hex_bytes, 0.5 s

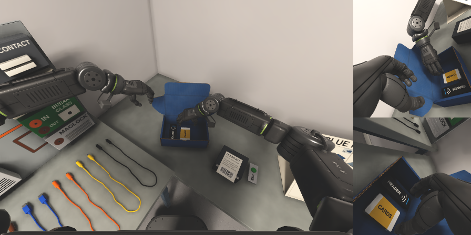R 56 551 415, 1 98 18, -100 0 7, 62, tips 12 2 105, 18 77 105, 3 77 105, -10 77 102, -23 78 91. L -124 373 389, 13 97 20, -93 19 -32, 29, tips 12 -18 104, 18 -60 105, 3 -60 105, -11 -61 102, -23 -63 92. Base. Head 0 50. Camera 666, 0 77 64, 100 0 0

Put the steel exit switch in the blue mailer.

A8E3467448387D696E37F8008008008008008008008008008008008008008008008087F87FC800800800A2E800800800800800800800800800800800800800800800800800800800800
